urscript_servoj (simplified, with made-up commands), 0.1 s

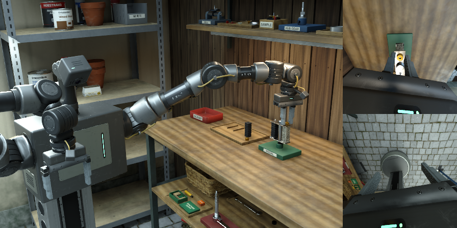R joints 138 29 -94 131 -74 44 -162, 351 -164 155, 0 0 -100, 0 -100 0, 110. L joints -45 140 -31 39 -16 83 -91, 469 764 155, 0 0 -100, -43 -90 0, 24. Torso joints 563. Base. Camera 1298 -552 679, -73 61 -30, 65 76 -4
right: servoj([2.4036, 0.4975, -1.6354, 2.2934, -1.2906, 0.7629, -2.8270])
right: rq_move(0)
left: servoj([-0.7795, 2.4378, -0.5421, 0.6864, -0.2875, 1.4545, -1.5919])
left: rq_move(198)
set_torso([0.563])
set_base([0.000, 0.000, 0.0000])

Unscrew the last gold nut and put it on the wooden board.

left: servoj([-0.7511, 2.4337, -0.6046, 0.7187, -0.0421, 1.4404, -1.8653])
set_base([0.000, 0.000, 0.0002])
